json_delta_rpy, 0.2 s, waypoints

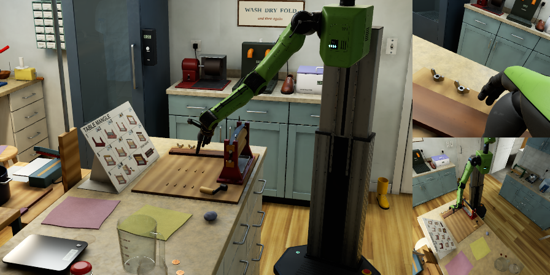R 294 -574 46, 4 -29 -96, -95 -31 5, 72, tips 15 3 124, 23 90 125, 6 90 125, -10 40 66. Base. Camera 2181 571 889, -81 -48 -34, -50 86 -1

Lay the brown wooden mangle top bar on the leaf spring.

{"arm": {"position": {"x": 0.6, "y": -1.3, "z": -8.7}, "rotation": {"roll": 1.6, "pitch": 0.3, "yaw": 0.1}, "thumb": {"thumb_x": 0.2, "thumb_y": 0.2, "thumb_z": 0.2}, "index": {"index_x": -0.1, "index_y": 0.2, "index_z": 0.0}, "middle": {"middle_x": 0.0, "middle_y": 0.1, "middle_z": 0.0}, "ring": {"ring_x": 0.0, "ring_y": 0.0, "ring_z": 0.5}}}
